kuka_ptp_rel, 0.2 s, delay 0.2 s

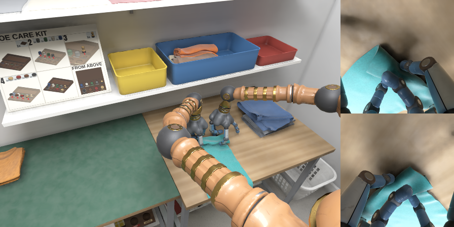R joints 16 79 -103 57 94 -71 -137, 822 -48 24, -5 11 -99, -100 2 5, 55, tips 0 -22 179, 139 0 161, 0 53 179, 22 0 137. L joints 18 79 -103 58 94 -72 -142, 824 81 23, -6 -10 -99, 100 -3 -5, 32, tips 0 22 179, 140 0 161, 0 -29 179, 23 0 138. Torso joints 348. Base. Camera 85 512 920, 72 -27 -64, -35 -94 1

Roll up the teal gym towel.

R: GRIP(47.8)
R: SET_middle({middle_x 0.0, middle_y -0.9, middle_z 0.5})
L: GRIP(29.7)
